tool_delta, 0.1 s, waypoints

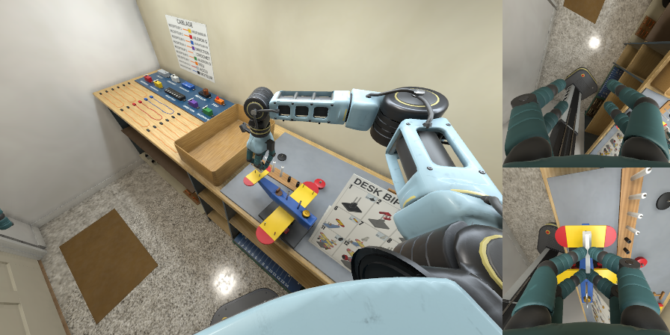R 35 469 404, 6 100 -6, 73 0 68, 0, tips 19 -6 130, 19 10 130, -19 5 130, -19 -5 129. L -441 285 85, 0 100 0, 27 0 96, 56, tips 19 36 131, 19 -36 131, -19 -36 131, -19 36 131. Base. Head -21 50. Camera 699, 0 77 64, 100 0 0

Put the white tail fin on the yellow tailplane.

R501502506500500500500t500518489i500471482m500474482r500527482 L499501500500500500501t500501500i500500500m500500500r500501500 B500500500
